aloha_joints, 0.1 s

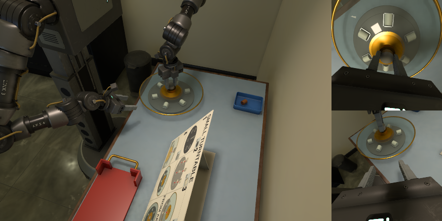R joints -7 47 -43 133 -23 -32 -148, 291 -113 891, 38 71 -59, 88 -47 0, 66. L joints 77 12 -111 106 -70 -18 149, 403 93 863, 0 0 -100, 57 82 0, 34. Torso joints 835. Base. Camera 756 -706 1665, -29 59 -75, 91 41 -3
[1.353, 0.210, -1.937, 1.858, -1.230, -0.322, 2.594, 0.31, -0.129, 0.824, -0.749, 2.324, -0.402, -0.552, -2.590, 0.60, 0.835, 0.000, 0.000, 0.000]

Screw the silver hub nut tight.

[1.390, 0.197, -1.993, 1.869, -1.177, -0.303, 2.131, 0.21, -0.128, 0.825, -0.749, 2.327, -0.404, -0.555, -2.587, 0.60, 0.834, 0.000, 0.000, 0.000]
